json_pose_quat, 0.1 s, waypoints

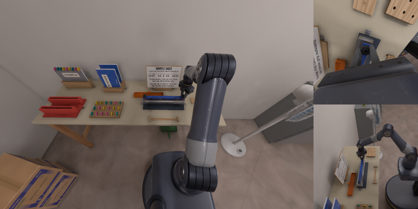R 584 -60 109, 0 1 -100, -83 -56 0, 25. Base. Head 0 52. Camera 17 154 723, 61 0 -79, 0 -100 0
{"arm": {"position": [0.584, -0.060, 0.109], "rotation": [0.003, -0.882, 0.470, 0.000], "gripper": 0.025}, "base": [0.000, 0.000, 0.000], "head": [-0.001, 0.907]}

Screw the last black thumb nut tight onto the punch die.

{"arm": {"position": [0.584, -0.061, 0.110], "rotation": [0.000, -0.684, 0.730, 0.003], "gripper": 0.017}, "base": [0.000, 0.000, -0.001], "head": [-0.003, 0.907]}
